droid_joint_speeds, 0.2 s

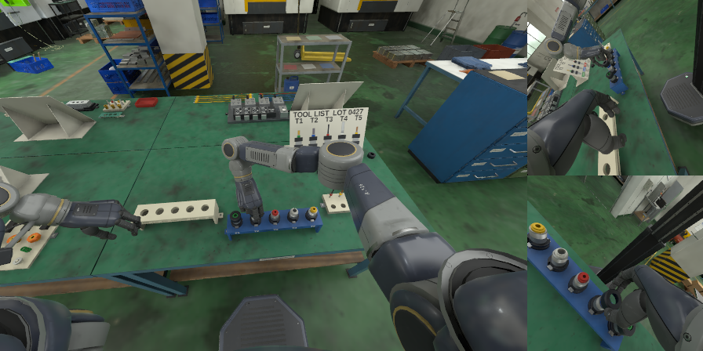R joints -4 78 -96 48 108 -107 -141, 428 -3 171, -1 0 -100, -96 -27 1, 34, tips 15 22 124, 24 71 126, 6 71 125, -10 43 56, -22 42 51. L joints 94 61 -71 96 99 -101 -73, 341 374 253, 0 0 -100, -25 97 0, 40, tips 15 -19 124, 24 -74 125, 7 -74 125, -10 -40 66, -21 -39 60. Torso joints 734. Base. Camera 111 -5 741, 64 -6 -77, -9 -100 0

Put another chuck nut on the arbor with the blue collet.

[-0.02, 0.00, 0.01, -0.01, 0.00, 0.00, 0.01, 0.80, 0.000, 0.000, 0.000, 0.000, 0.000, 0.000, 0.000, 0.000, 0.000, 0.000, 0.000, 0.000, 0.000, 0.000, 0.000, 0.00, 0.00, 0.00, -0.01, 0.00, 0.00, -0.01, 0.58, 0.000, 0.000, 0.000, 0.000, 0.000, 0.000, 0.000, 0.000, 0.000, 0.000, 0.000, 0.000, 0.000, 0.000, 0.000, 0.000, 0.000, 0.000, 0.00]
